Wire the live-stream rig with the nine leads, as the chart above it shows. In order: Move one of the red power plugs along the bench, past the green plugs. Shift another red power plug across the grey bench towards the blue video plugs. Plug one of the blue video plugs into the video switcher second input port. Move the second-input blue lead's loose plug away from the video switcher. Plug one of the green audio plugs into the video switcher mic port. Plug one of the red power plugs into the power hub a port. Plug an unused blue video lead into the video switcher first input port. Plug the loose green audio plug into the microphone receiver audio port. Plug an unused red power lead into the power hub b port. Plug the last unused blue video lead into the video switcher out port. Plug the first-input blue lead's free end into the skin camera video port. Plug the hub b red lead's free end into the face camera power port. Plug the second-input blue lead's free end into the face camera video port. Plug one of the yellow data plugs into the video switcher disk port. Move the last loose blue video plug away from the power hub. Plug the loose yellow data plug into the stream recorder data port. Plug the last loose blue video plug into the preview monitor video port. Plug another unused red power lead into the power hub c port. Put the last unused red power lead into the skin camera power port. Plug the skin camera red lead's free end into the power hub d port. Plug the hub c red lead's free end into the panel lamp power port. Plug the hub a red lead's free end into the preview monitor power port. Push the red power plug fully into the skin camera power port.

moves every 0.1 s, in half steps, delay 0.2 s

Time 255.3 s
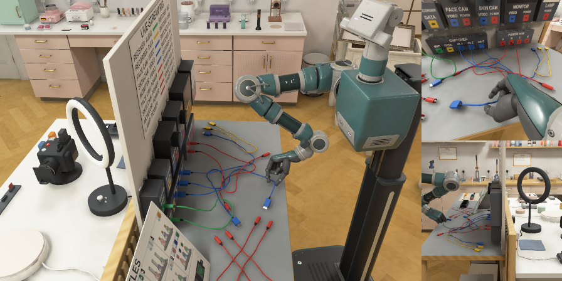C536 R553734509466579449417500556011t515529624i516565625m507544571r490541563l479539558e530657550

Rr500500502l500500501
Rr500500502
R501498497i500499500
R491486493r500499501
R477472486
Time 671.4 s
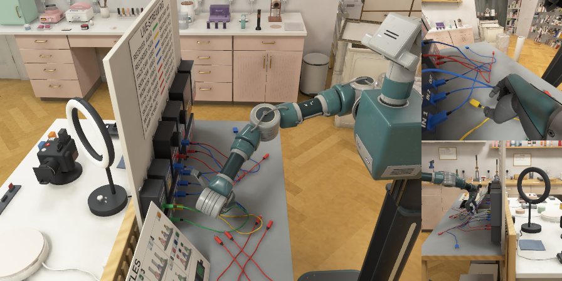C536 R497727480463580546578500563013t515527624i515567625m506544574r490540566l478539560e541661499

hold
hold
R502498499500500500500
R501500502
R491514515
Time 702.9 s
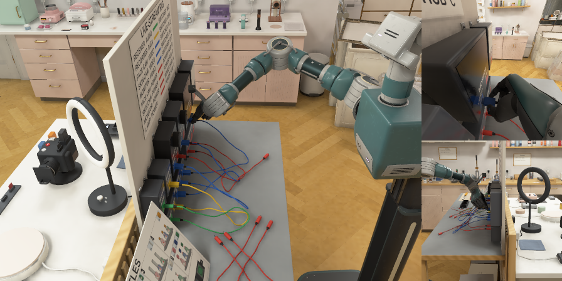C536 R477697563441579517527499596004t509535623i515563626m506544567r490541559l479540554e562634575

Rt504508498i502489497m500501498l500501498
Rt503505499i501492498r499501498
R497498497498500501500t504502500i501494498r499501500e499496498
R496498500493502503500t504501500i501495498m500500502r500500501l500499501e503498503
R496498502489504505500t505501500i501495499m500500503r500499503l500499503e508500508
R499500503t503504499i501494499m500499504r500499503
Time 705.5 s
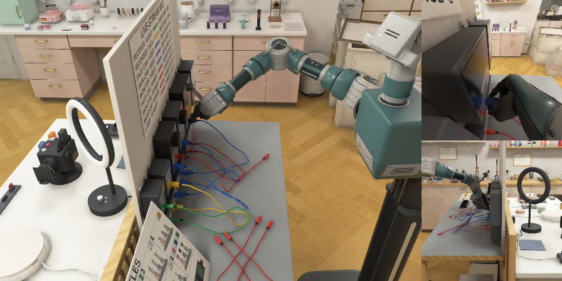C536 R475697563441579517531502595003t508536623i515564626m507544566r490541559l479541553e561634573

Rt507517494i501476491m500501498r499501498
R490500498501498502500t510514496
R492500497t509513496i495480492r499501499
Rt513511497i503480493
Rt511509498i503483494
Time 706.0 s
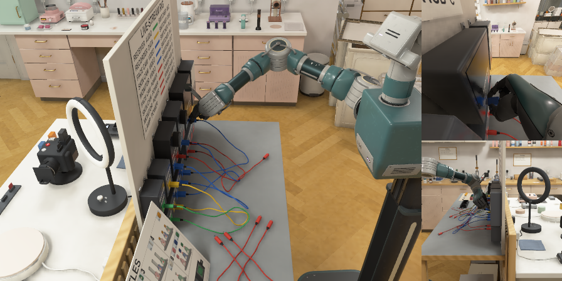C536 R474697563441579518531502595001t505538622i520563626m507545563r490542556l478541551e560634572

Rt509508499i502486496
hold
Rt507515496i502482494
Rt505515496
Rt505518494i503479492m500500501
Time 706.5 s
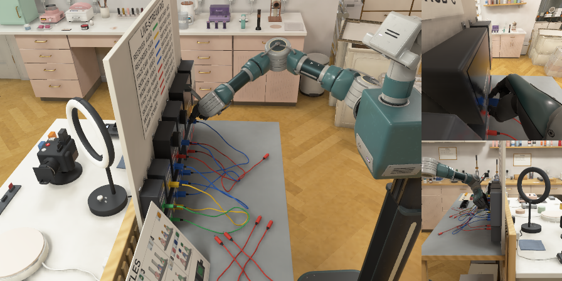C536 R474697564441579518531502595005t508534623i516562626m507545563r490543556l478542551e560634572

R499498498494500502500t507529487i506467484r500500501l500500501
R500498500489500505500t509537481i507459477
R502498499491498504500
R501498497r500500499l500500499
R497498497498500501500t520534484i505468481m500500499
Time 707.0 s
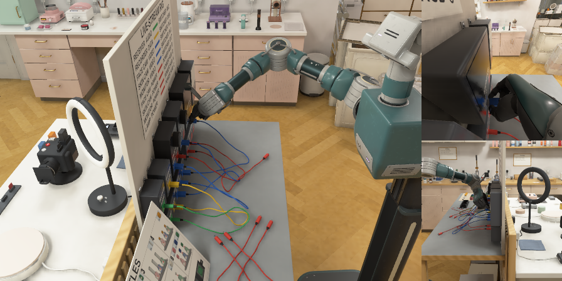C536 R474697564440579515531505595001t503536622i517561625m507545563r490543557l478542552e561635574

R490494496t526524491i504480487
R490496496t514512495i500501503l501500500
R486496497t513511496i499503505
R484496498t512512494i499503503m500498500r500501500
Rt512510495i500502502m500498500
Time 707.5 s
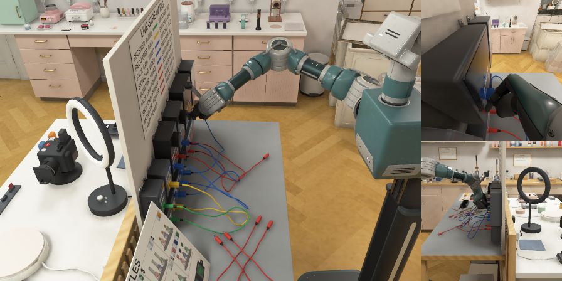C536 R474697564440579513531508595000t505559613i522524607m507547563r490543556l478542551e561635574

Rt511510496i500501501
hold
Rt510504500i499506505m500499499r500501498l500501499
Rt510497503i498512508
Rt509495505i497514510m500498499r500500499
Rt510495504i499510507m500499499r500500499
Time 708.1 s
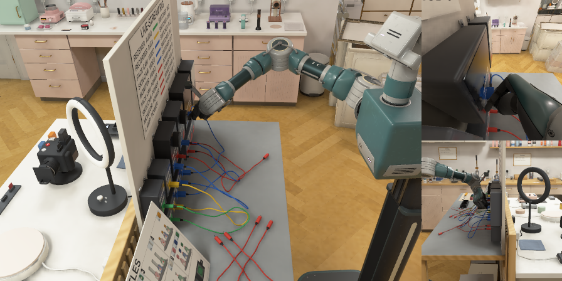C536 R474697564440579513531508595000t506561613i522526609m506549564r490544555l478542550e561635574

Rt510488507i499510506m500500499r500501498l500501499
Rt510493505i499505503m500499499r500500499l500500499
Rt510498503i500500501m500497500r500499501l501499501
Rm500496501r500499503l501498503
R486502497t509497503i500502501m500498500r500499502l500499501
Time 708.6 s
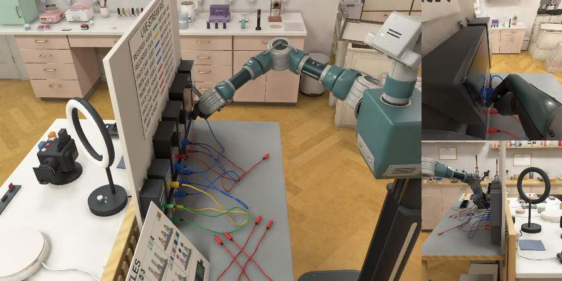C536 R474696564440579514531507595000t505558614i520536617m506549564r490544554l477543549e561635574

R492504497t507487506i498513505m500497503r500497503l501498503
R500504496t510474509i496526507m500496507r500499504l501499504
R505504496t509469510i496531508m500497506r500498508l501498505
R516502498500498500500t511469509i495532508m500500504l500499504
R539500499502496499500t506484503i497516503m500499504
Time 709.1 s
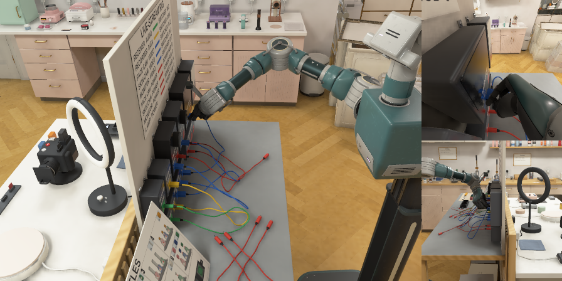C536 R475697564440579513531508595000t505553616i519540618m506545567r490541558l478540553e561635575

R560494503504494498500t501495501i499503501m500499504r500500502l500500502
R567494511507490495500t500501500i500498500r500500502
R563500515508486492500l501500502
R549500514508486492500
R534500510505490496500
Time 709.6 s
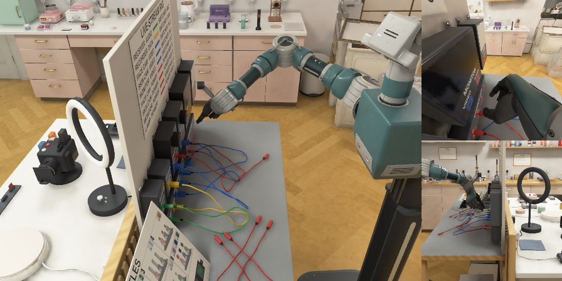C536 R486697566441580512525504597015t515525625i515568626m506543574r490540566l478539558e568634581

R518500501l500500501e515496509
hold
R501498497
hold
R508504494501496497500t499506500i500494500
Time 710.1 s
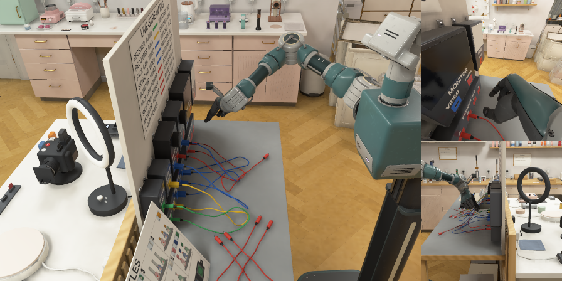C536 R492697567442581511519500598015t516526625i515568626m506543574r490540566l479539559e575634586

R520518485500486494500
R529532477498476490500t500506500i501494500
R538542471499468487500t501507498i501493498m500500499r500500499e529522523
R542548465499466487500t500501500i500498500m500501500r499500500e529530523
R543550463501464487500e528530521
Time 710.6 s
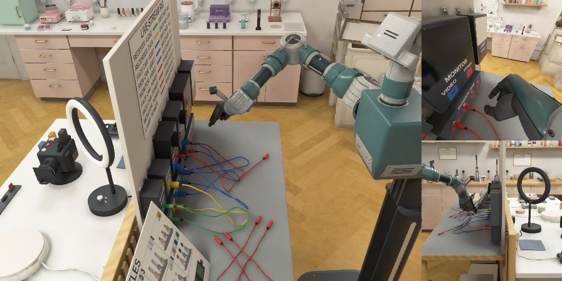C536 R496702564446584504507500600006t515532625i516562626m506543574r490540566l479539560e577635588

R543550463501464487500m500500501e524520516
R544550465503464486500e523526514
R539552464504466488500r501500500e521534515
R534560466502470490500e509528507
R524560470501480493500
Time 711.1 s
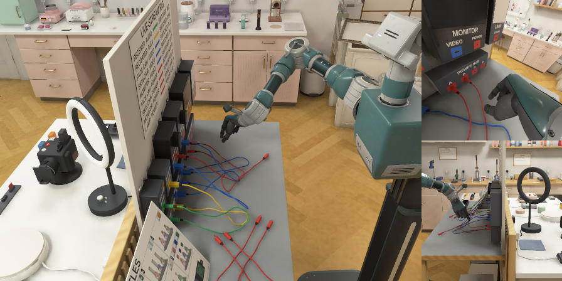C536 R508716554459590489474500597005t515532625i515561626m506544575r489540566l479539560e584642593

R512556476501490497500
R504540483
R501520491
R501504497500500500500
hold
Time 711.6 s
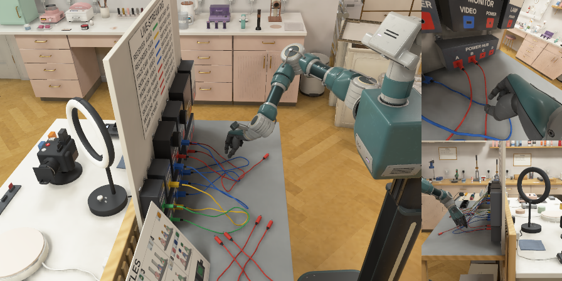C536 R512730548464592485462500593005t515532625i515561626m506544575r490540566l479539560e581648592

hold
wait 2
R501496497
hold
R501498497
hold
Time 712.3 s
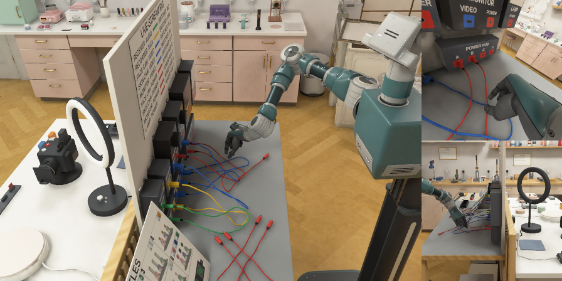C536 R512730548464592485462500593005t515532625i515561626m506544575r490540566l479539560e581648591

hold
R488516492503494501500
R476534488503488501500
R481540491503490501500
R493532494
R501518497
hold
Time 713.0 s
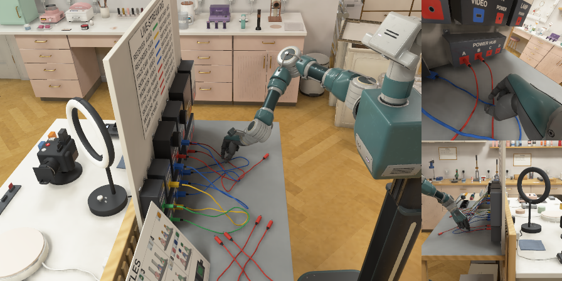C536 R508736547464592485457498590005t515532625i515561626m506544575r490540566l479539560e577650589

hold
Rt499500500
Rt499504500i500496500
Rt500506500i501494500
Ri501493500
Rt500507499i501493499
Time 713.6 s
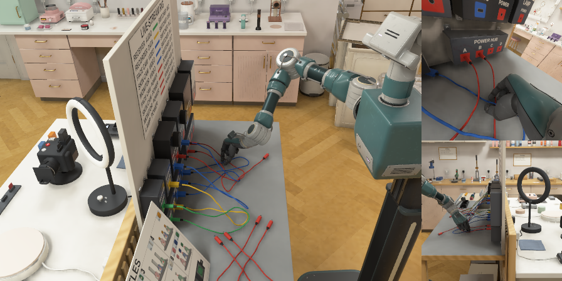C536 R508738547464592484456498590004t515533625i515560626m506544575r490540566l479539560e576651588

Rt499507500i501493499
Ri501494498
Rt499508499
Rt499508499i501496499
Rt499508497i500495499m500500499r500500499l500500499
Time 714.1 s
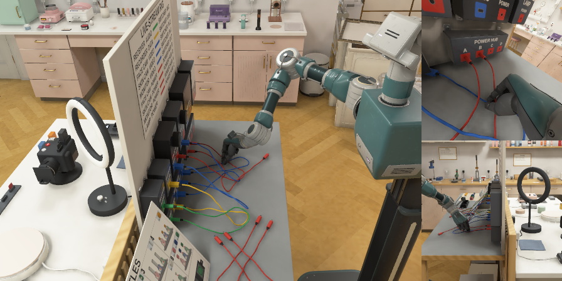C536 R508738546464592484456499590000t516538626i516553626m506543575r490540566l479539560e576651588

Rt500512495i502490497m500500497r500500497l500500497
R503502501t500517494i502485494l501500497
R503498501m500500497r500500497
R503492501m500500497r500500497l501501498
R509482507500504500500m500500497l501500498
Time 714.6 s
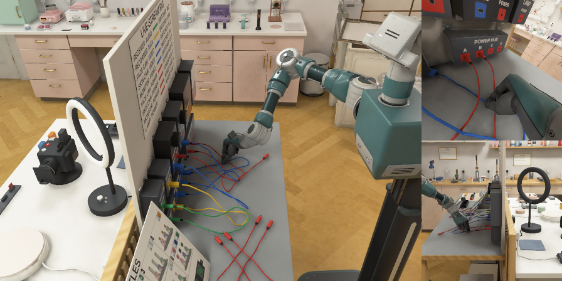C536 R508738546464592484456499590000t516540626i517551625m506544573r491540564l478539558e576651588

R519470514500506500500t500515495i502488495m500500497r500500497l500500498
R524464520497508499500t500511497i502491497m500500497r500500497l500500498e542498524
R524466522497508499500t499509497i501492497m500500497r499501498
R517480515m500501498l500501499
Rt500510497r499502500
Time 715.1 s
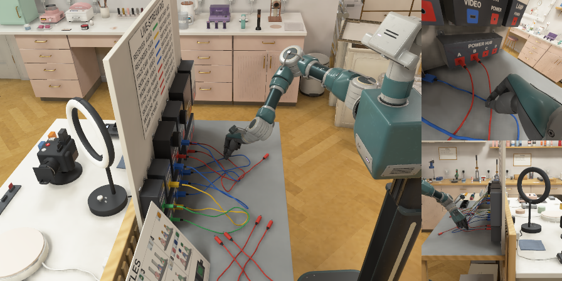C536 R510733550464592485460499592000t516542626i517552626m506544568r491540560l479540554e581650592

R501498497t501513496i502491497r500502499
Rt501515496i502491497m500500499l500501499
Rt501504498i500501500m500499501r500500501l500500501
Rt500503498m500499504r500499504l500499503
Ri499500500m500499506r500499505l501498505
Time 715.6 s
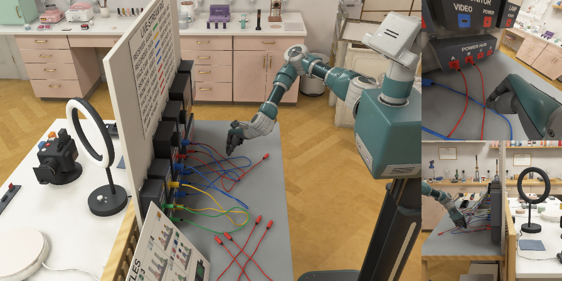C536 R512730552464592485462500592000t515540626i518550625m506545566r490542558l479541553e585650594

Rt500504499m500500506r500499505
Rt500505499l500500503
Rt501508498i501495499m500500501r500500501l500500501
Rm500500499r500500499l500500499
hold
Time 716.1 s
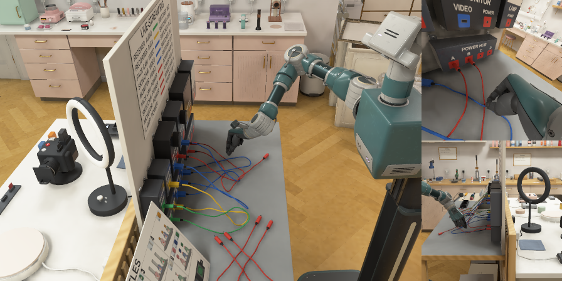C536 R512730552464592485462500592000t515540625i516552626m506543573r490540565l479539558e585650594

Rm500500498r500500498
Rm500500498l500501499
Rm500500498r500501498l500501499
hold
Ri501495499m500500499l501500499
Rt501506498
Rt500505498i500496499
Rt500504498i500498499
Rt500504498m500500501r500500501l500500501
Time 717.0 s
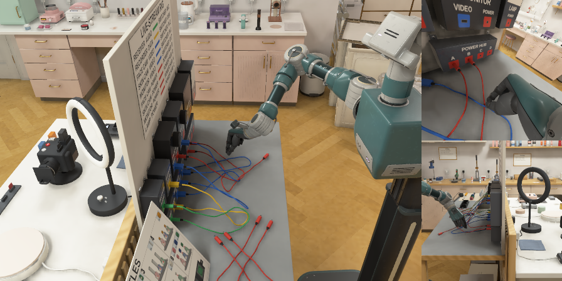C536 R512730552464592485462500592000t515541625i517552626m506543569r490541561l479540556e585650594

Rt501505498i501496499
R508502499501506502500t501504498i501497499
R522506500501514502500t500498499i500502500m500500502r500500502l500500501
R533510501502518504500t500492500i499508500m500500504r500499503l500500502
R538510502502520504500t500492500i498512501r500499503
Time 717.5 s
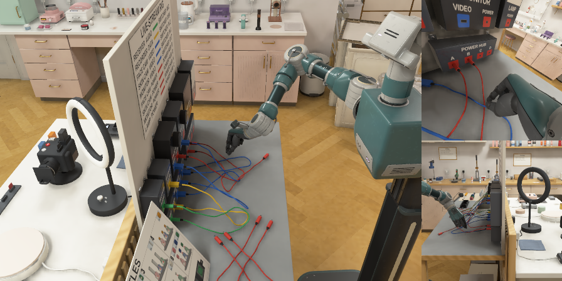C536 R513730552463592486463500593000t515541624i517552626m506543570r490541562l479540556e585650593

R530508500502516504500l500500502
Ri499505500
Rt500499500l500499501
hold
Rt500501500
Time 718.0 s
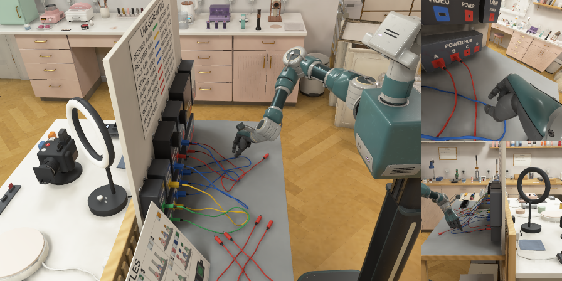C536 R520733553459591492476498597006t515532624i516562626m506544574r490540566l478540559e584652593

R501506497
R499516498
R497522497
R497524497
R498518496
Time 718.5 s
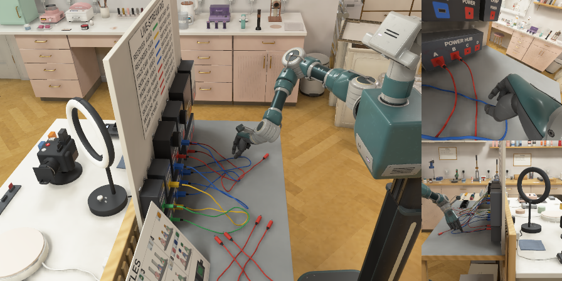C536 R519734553460591492476498597005t515532624i516562626m506544574r490540566l478539559e583652593

R501510497
hold
hold
R500502500
Rt500503501i501494500
hold
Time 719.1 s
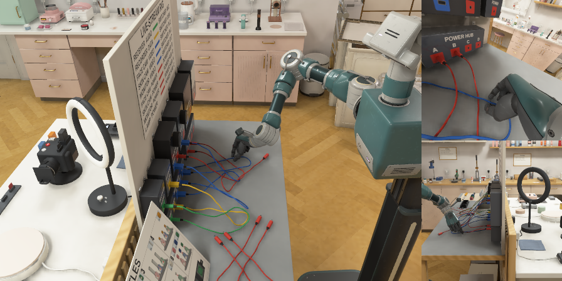C536 R518738552459591492476498597004t515533624i516562626m506544574r490540566l478539559e581654591

Rt500504500i501494500
Rt500506499i501494499
Rt499507499i500495499
R502502499t499506500i500494499
Rt499505500
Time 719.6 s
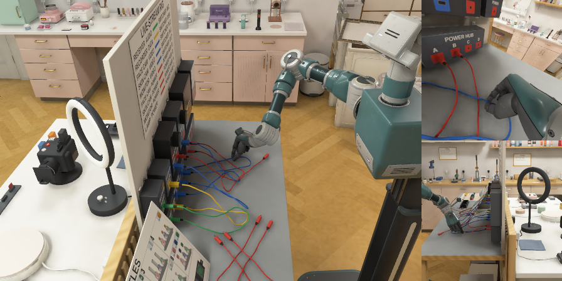C536 R518738552459591492476498597000t516537625i517554626m506544574r490540566l478539559e581654591

Rt499507499i501494498
Rt499508499i501493498
Rt499507499i500497499
Rt500510497i502490497m500500499l501500499
Rt501516494i503483494m500500497r500500497l501500497
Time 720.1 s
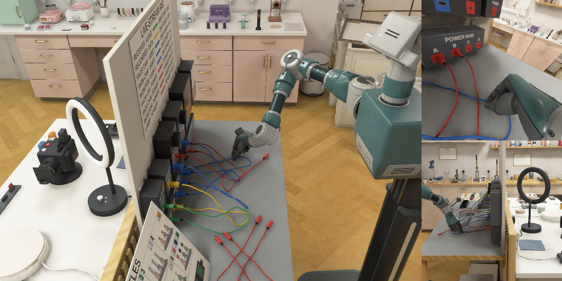C536 R518738552459591491476498597000t516539626i516554626m506544574r490540566l478539559e581654591

R521504493502506499500t501520492i503480492
R552502480502516499500i503480492m500500497
R578502470500524500500m500500497r500500497l501501497
R588500466500528500500t499521492m500500497e479514487
R569500473502522499500m500500497r500500497e479512487
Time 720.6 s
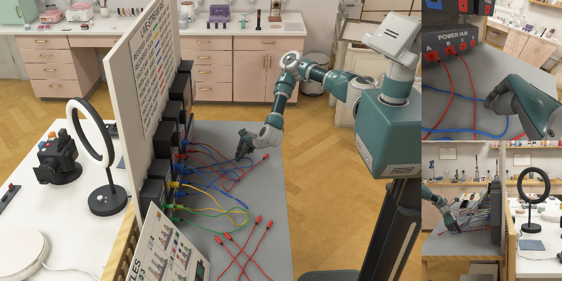C536 R525738550459591495484498599000t518539626i519553626m506544571r491540563l479539557e581655591

R535500485m500500497r500500497l500500498
Rt500519493i502483493m500500497l500500498
Rt500520492i502481492m500500497r499501497l500500498
Rt499521492m500500497l500501498
R503500497t497516494i498485494m500501498
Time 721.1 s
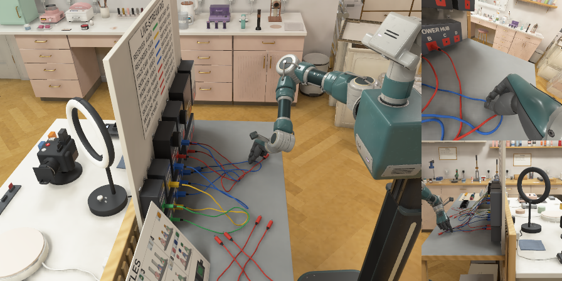C536 R536738547459591500496498600000t519539626i521553626m506544566r491540558l479540553e577658589

Rt500518494i502483494r500501499l500501499
Rt501519493i503482493m500501499r500502499
R508502499t500521492i502480492
R520502500l500501500
R531502502t500523492
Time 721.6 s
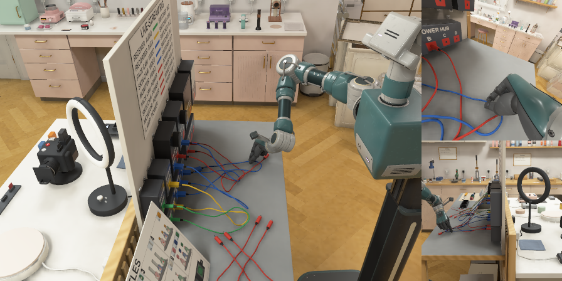C536 R536738547459591500496498600000t517538626i518552626m506545563r490541556l479541551e577658589

R538502504i501481492
R531502502
R518502501
R506502500
hold
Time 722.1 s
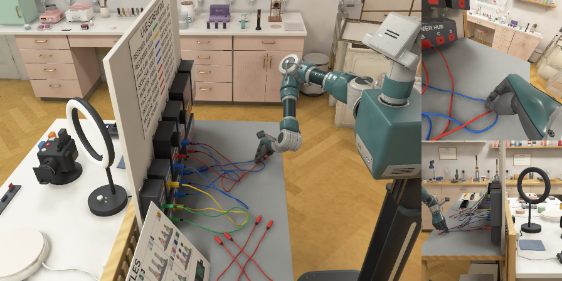C536 R542738548459591500496498600000t516539626i517553626m506545563r490543556l478542551e580658591

hold
Rt501519493i503482493m500500501
Rt500507496i501494497m500499504r500499504l501498502
Rt500493498i500509499m500499506r500498508l501498506
Rt500487499i499515499m500498508r500499506l501498507
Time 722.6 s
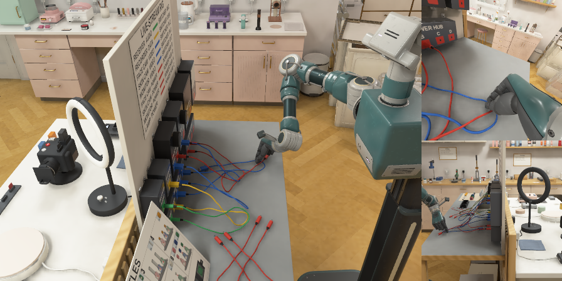C536 R542738548459591500496498600000t516539626i516553626m506545563r490543556l478542551e581658591

R504500498t499485499i498516499m500500508l500499505
Rt498485500r500500502l500499503
Rt498489500i499503500m500500502r500500502
Rt498492500m500500501r500500502
Rr500500502l500500501
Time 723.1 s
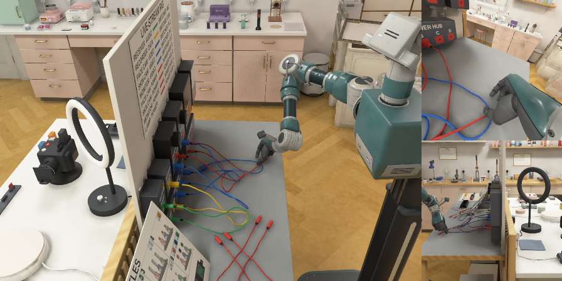C536 R543738548459591500496498600017t516525624i515570625m507544574r490541564l479539559e581658591

Rt499497500
R499488498t499499501i500499500r500499501
R495462498500500504500t499500501
R478444494499500509500t500503501
R448446489498500512500t500505500
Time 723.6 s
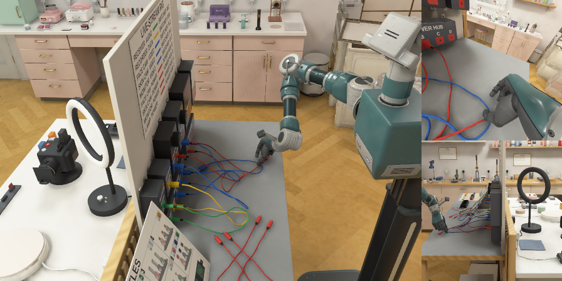C536 R542736548459591500496498600021t514520624i515569625m507543574r490540566l478539560e581658591

R420460485498498512500t501504500
R406470483499496513500
R404478482499490513500e469482483
R404490483496480512500t500501500
R408498486496474512500
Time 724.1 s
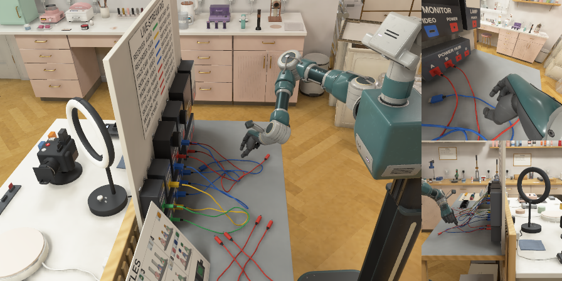C536 R524725545450586498493499600016t515525624i515569625m507543574r490540566l478539560e578654590

R417502489496472512500
R431502490498474510500
R446504490499478507500
R463502494498484505500
R483500496
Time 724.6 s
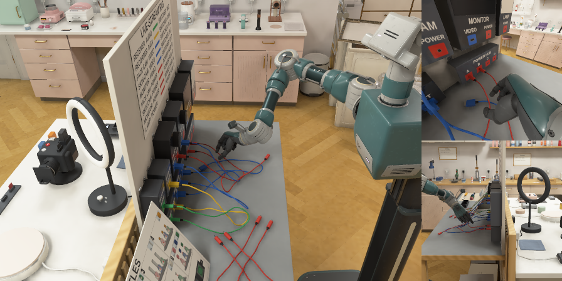C536 R501725541444581483472500596016t515525624i515569625m507543574r490540566l478539560e574652587

hold
R503500497501500502500
hold
R504500498
Rt506491500i502497500m499498501r500497499l501498499
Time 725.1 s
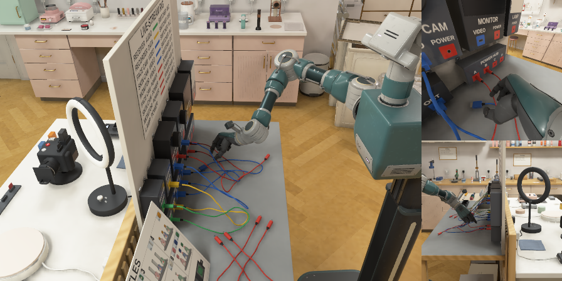C536 R497725540443580480467500594016t515525624i515569625m507543574r490540566l478539560e574652587

Rm499501504
Rr500497499
Ri502497500m500501504r500497499l501498500
Ri502497500m500500503
Ri502497500r500498500l501499500
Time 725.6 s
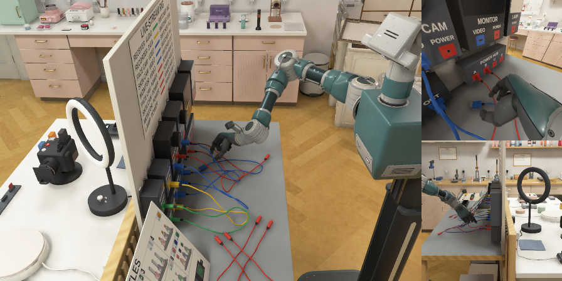C536 R498725540443580480467500594023t521517624i517566625m506544578r490537565l479537559e574652587

Ri502497500m500500502r500498501l501499501
Ri502497500m500499502
Ri502497500r500499501l501499501
Ri501497500m500499502r500499501
Ri501497500m500499502
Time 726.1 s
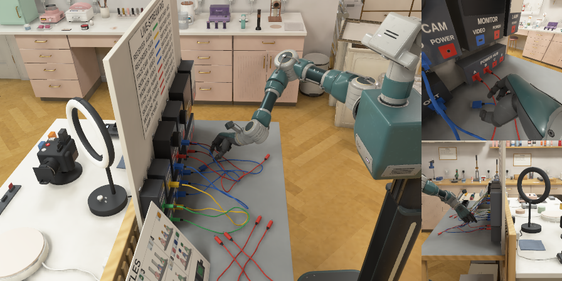C536 R498725540443580480467500594021t521516624i520561625m506543581r491534566l480535560e574652587

Ri500498500
Rm500500502
R497500499501496497500m500500503
R491506499502488495500
R483510501503480492500m500499503
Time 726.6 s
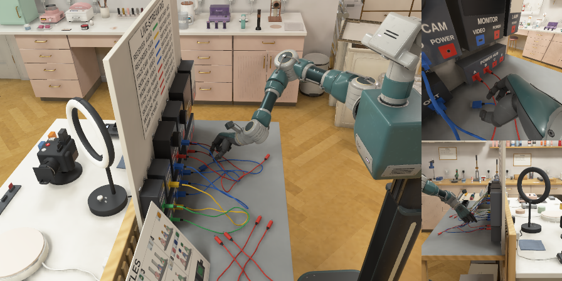C536 R498725540443580480467500594019t521516624i521558625m506542584r491533567l480534560e574652587

R477514501504472490500
R473516503506468489500m500499502e503488503
R473516503508468488500m500499503
R474514500508470488500
R476514499507474491500m500500503
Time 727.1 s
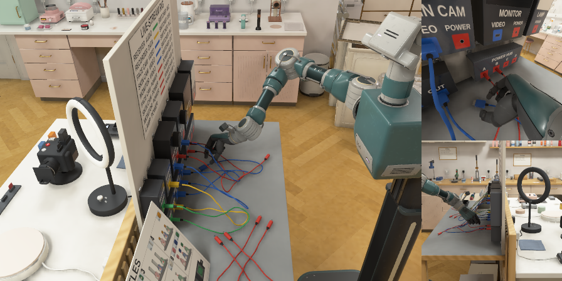C536 R493729541454585473449500586018t521516624i521558625m506541588r491533567l480534560e575651588

R482516499506478493500m500500503
R488520498505484496500m500500503
R495516498m500500503
R499508498500498500500m500500503
Rm500500503
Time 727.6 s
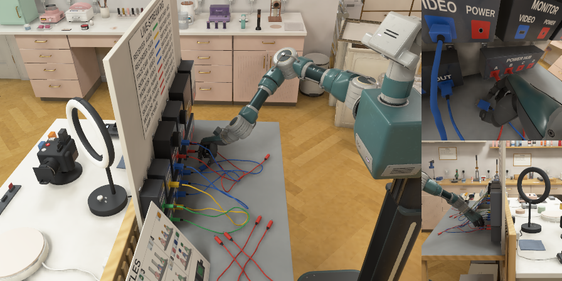C536 R487734541468590469431500572018t521516624i521558625m506540593r491533567l480534560e573650586

R502500499m500500503
Rm500500503
Rm500501503
Rm500501503
Rm500501503
Rm499501503
Rm499501503
Rm500501503
Rm500501503
